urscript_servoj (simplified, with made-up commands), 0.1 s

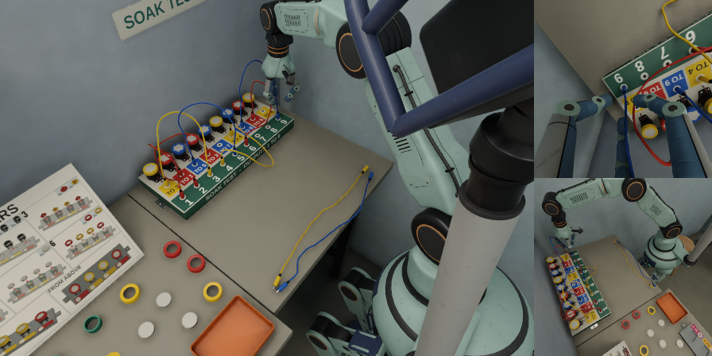R joints 21 34 65 4 70 -51, 554 -211 123, 0 -1 -100, 87 49 0, 36, tips 0 -26 147, 21 12 147, -23 13 147. Torso joints 169. Base. Camera -1 489 781, 43 -49 -76, -77 -64 -3
servoj([0.3631, 0.5940, 1.1399, 0.0658, 1.2244, -0.8958])
rq_move(191)
set_thumb([0.000, -0.026, 0.147])
set_index([0.021, 0.012, 0.147])
set_middle([-0.023, 0.013, 0.147])
set_torso([0.169])
set_base([0.000, 0.000, 0.0000])

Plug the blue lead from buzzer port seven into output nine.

servoj([0.3637, 0.5908, 1.1335, 0.0658, 1.2339, -0.8957])
set_thumb([0.000, -0.027, 0.147])
set_index([0.021, 0.013, 0.147])
